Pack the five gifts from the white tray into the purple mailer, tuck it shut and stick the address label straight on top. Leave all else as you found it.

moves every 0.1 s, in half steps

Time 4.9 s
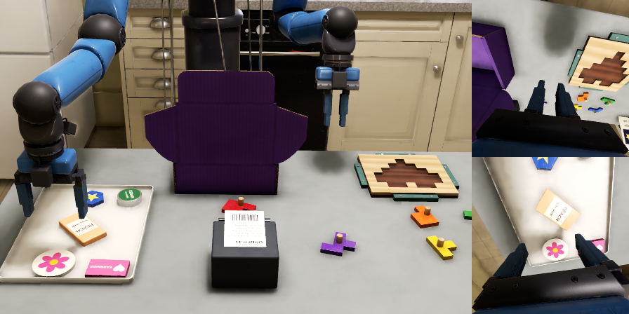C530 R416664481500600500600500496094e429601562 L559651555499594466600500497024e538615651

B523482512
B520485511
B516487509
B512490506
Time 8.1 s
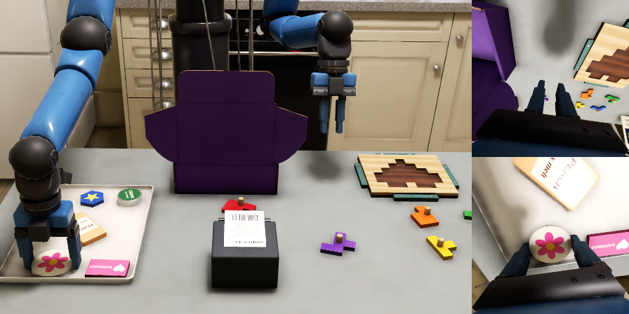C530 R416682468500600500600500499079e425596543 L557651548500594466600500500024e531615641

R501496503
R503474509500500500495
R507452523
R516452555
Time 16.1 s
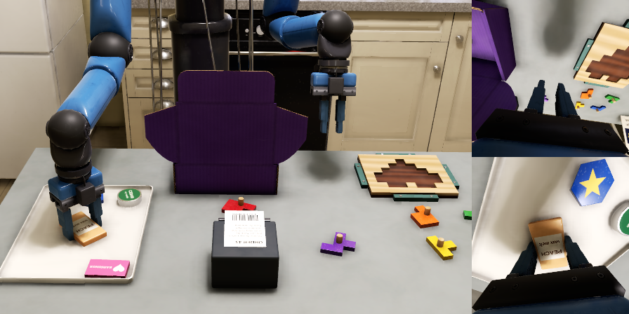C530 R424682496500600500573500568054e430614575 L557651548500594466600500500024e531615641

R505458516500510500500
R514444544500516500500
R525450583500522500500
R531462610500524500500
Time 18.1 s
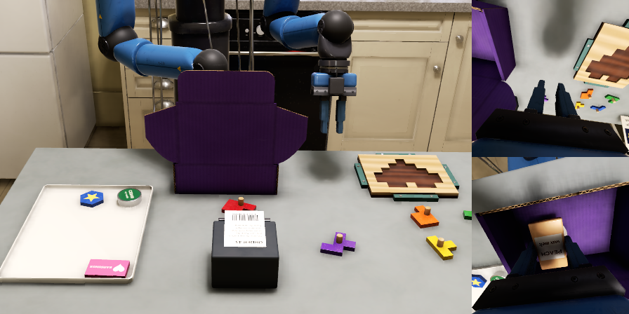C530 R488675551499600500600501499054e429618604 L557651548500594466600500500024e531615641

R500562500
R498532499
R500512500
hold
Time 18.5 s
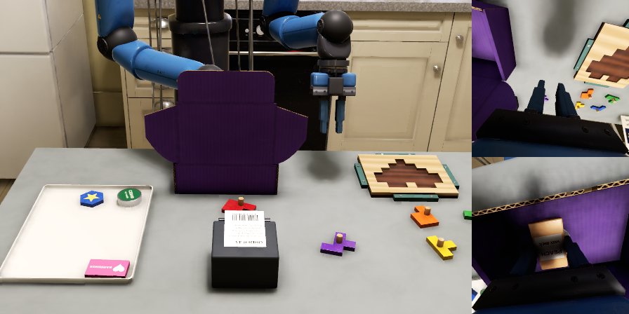C530 R488681551500600500600500499054e429618605 L557651548500594466600500500024e531615641

hold
hold
R500500500500500500513
hold
hold
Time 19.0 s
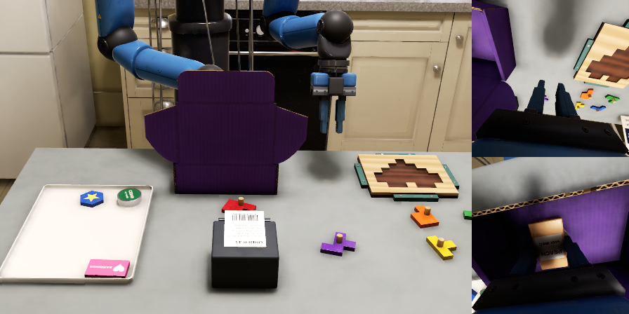C530 R488681551500600500600500499054e429618605 L557651548500594466600500500024e531615641

hold
hold
hold
R500484500
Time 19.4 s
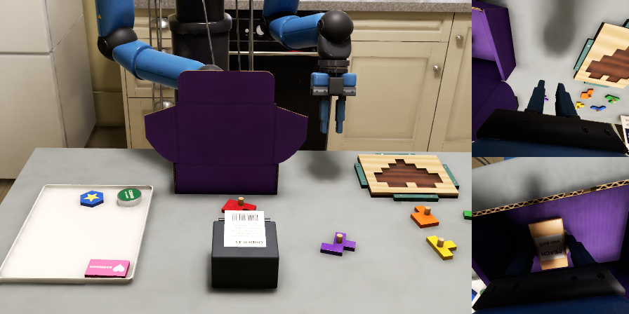C530 R488681551500600500600500499067e429618605 L557651548500594466600500500024e531615641

R500454500
R494426498500498500500
R487406500498496499500
R462416501496486499500
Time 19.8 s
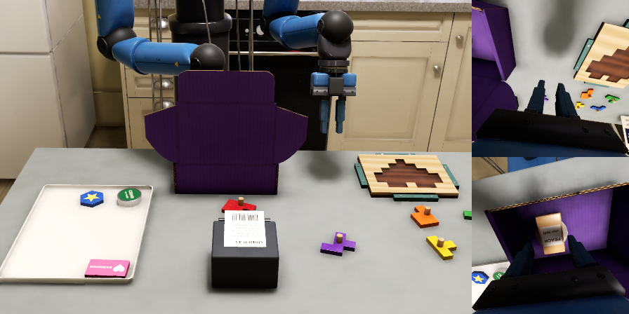C530 R487666551501600499600499501067e428618605 L557651548500594466600500500024e531615641

R425448500495472496500
R398478498493464496500
R387494499491460495500
R388500497489460496500
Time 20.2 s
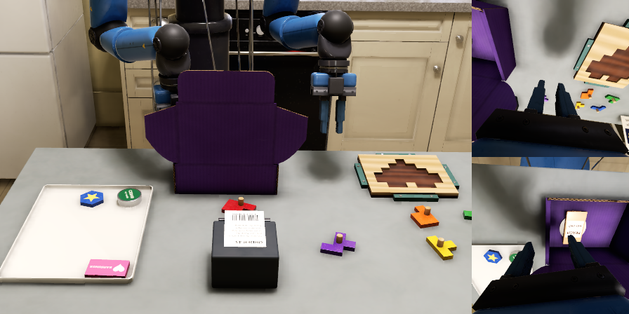C530 R467659551505600495597496525067e421616619 L557651548500594466600500500024e531615641

R391502494489460496500
R399506481489458496500
R407512461489456496500
R423518445489458496500
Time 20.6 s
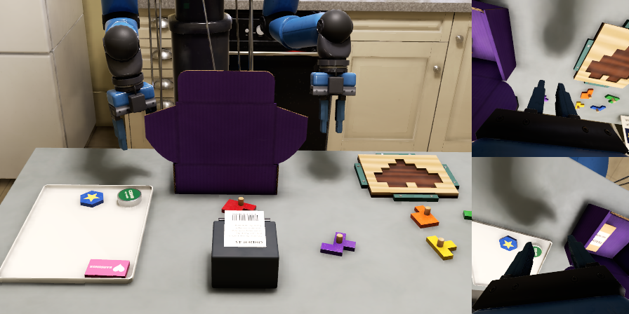C530 R445660546512599489584496555067e429613631 L557651548500594466600500500024e531615641

R448520438490464497500
R473524433492468498500
R494536423491464495500
R512544426489462495500
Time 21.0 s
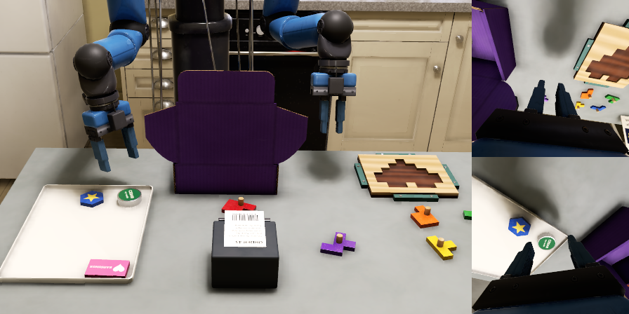C530 R439666531519597487565497576067e434617618 L557651548500594466600500500024e531615641

R531542447490466497500
R536532471492476498500
R520516489
R504504499498498499500
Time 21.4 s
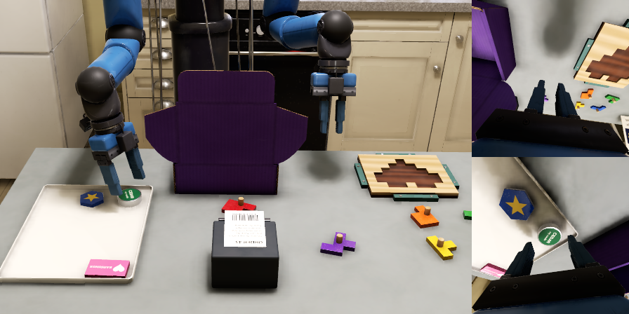C530 R444673524524596486551500586067e433618612 L557651548500594466600500500024e531615641

hold
hold
R498516499
R498530499
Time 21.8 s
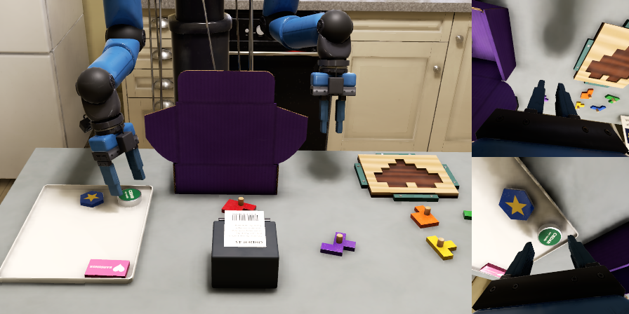C530 R444674524524596486550500586067e433618612 L557651548500594466600500500024e531615641

R500530500
R500524500
R500520500
R500520500
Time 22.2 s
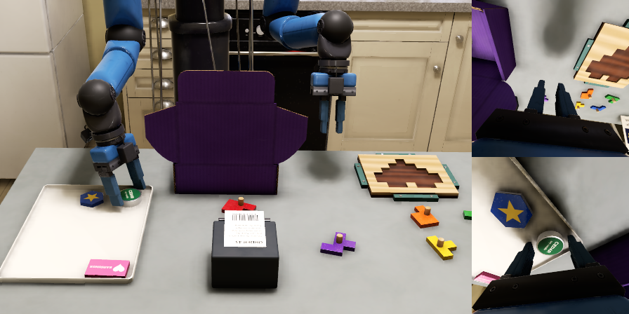C530 R444680524524596486550500586067e433618611 L557651548500594466600500500024e531615641

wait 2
R500502500
hold
R500502500500500500482
R500500500
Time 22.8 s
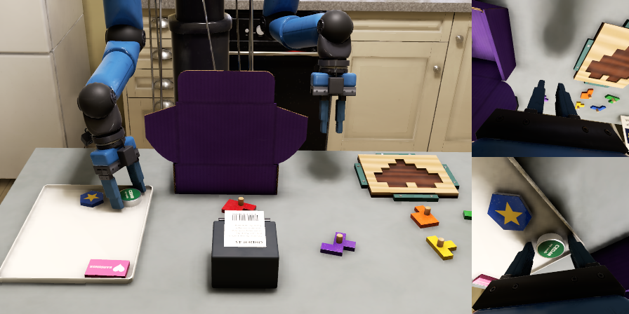C530 R444682524524596486550500586067e433618611 L557651548500594466600500500024e531615641

hold
hold
hold
hold
R500496500500502500495
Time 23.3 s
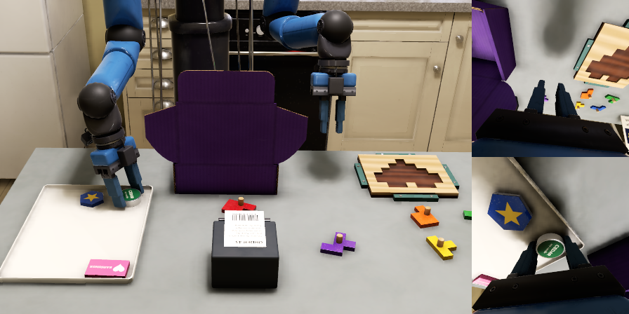C530 R444682524524596486551500586052e433618611 L557651548500594466600500500024e531615641

R496472505500510500500
R490446514500520500500
R475428534500530500500
R468422555500538500500
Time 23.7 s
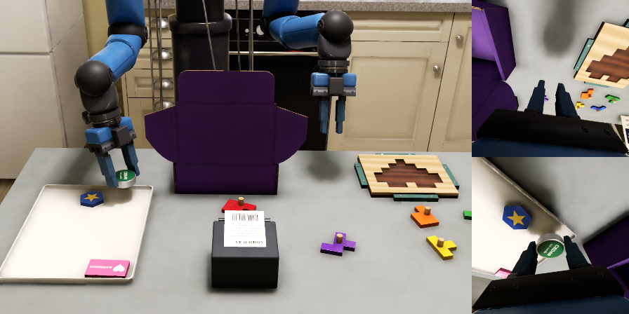C530 R440669529521596482565500576052e433617617 L557651547500594466600500500024e531615641

R488430567500544500500
R517442566500548500500
R553464552502546501500
R579484537502540501500
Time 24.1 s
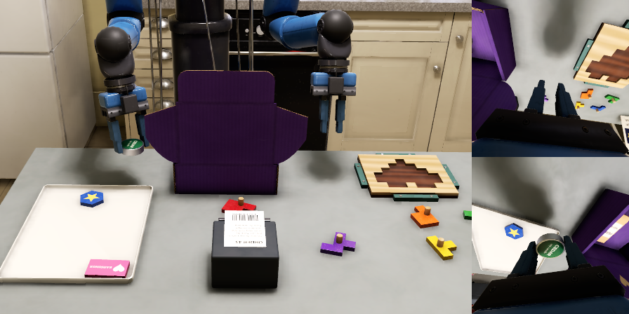C530 R447659541513596476587501549052e430612633 L557651548500594466600500500024e531615641

R589496525501536498500
R590500521499534497500
R594502521501532498500
R603502525501534498500
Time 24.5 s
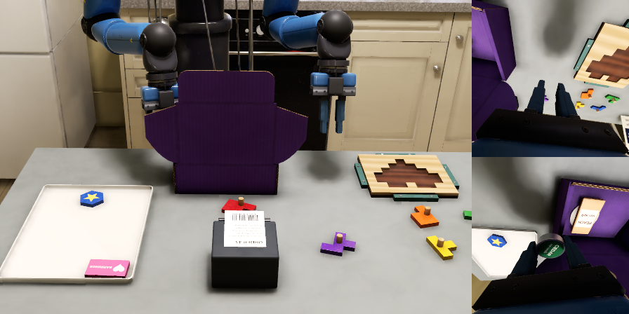C530 R467658546506596473597501525052e415613627 L557651548500594466600500500024e531615641

R609504525501538498500
R606520524501536498500
R588542521503530499500
R550568513503518499500
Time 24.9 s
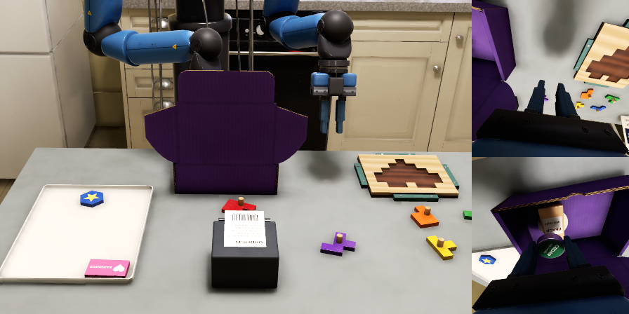C530 R487665551500596472600500501052e419617610 L557651548500594466600500500024e531615641

R517580505
R502562501
R498534499
R500514500
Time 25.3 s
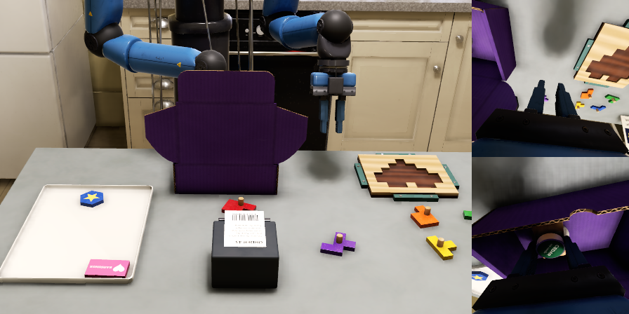C530 R488676552500596473600500499052e420617609 L557651548500594466600500500024e531615641

hold
hold
R500500500
R500500500500500500516
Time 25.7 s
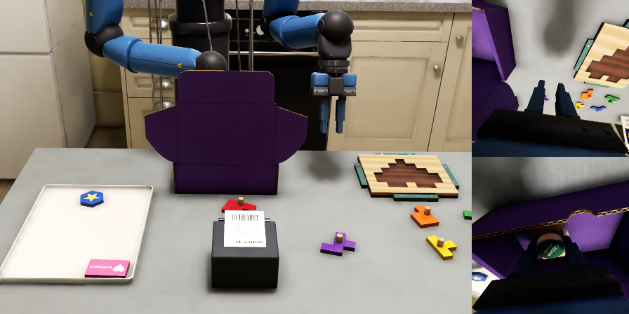C530 R488677552500596473600500500052e420617609 L557651548500594466600500500024e531615641

hold
hold
hold
hold
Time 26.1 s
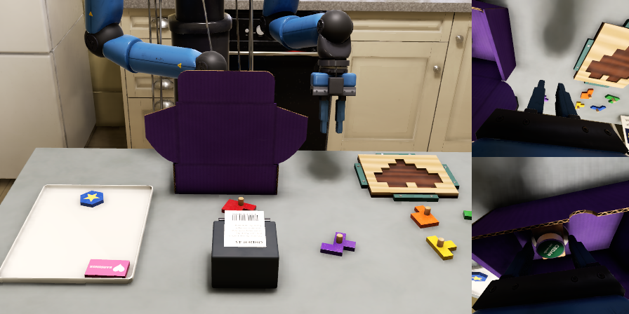C530 R488677552500596473600500500068e420617609 L557651548500594466600500500024e531615641

hold
R498490499
R498462499
R494434500
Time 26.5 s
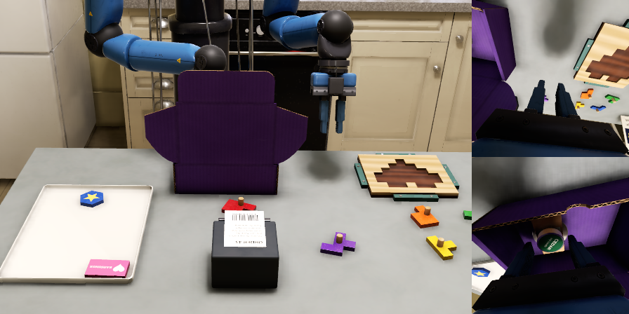C530 R488671551500596473600500500068e419617609 L557651548500594466600500500024e531615641

R473420500502498501500
R446426500506496502500
R413456498510494503500
R390486497510492501500
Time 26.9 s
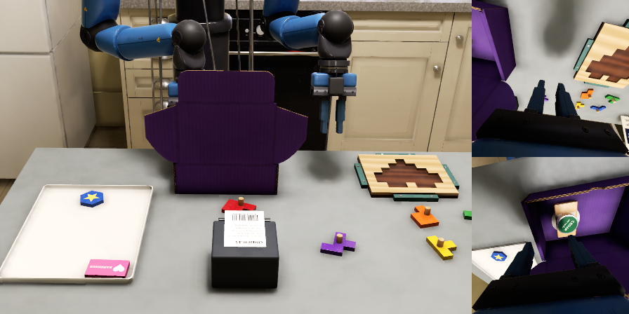C530 R473658551500597478600500503068e416615615 L557651548500594466600500500024e531615641

R382500497510490501500
R383504493511490504500
R393510482511492504500
R399518469511492504500
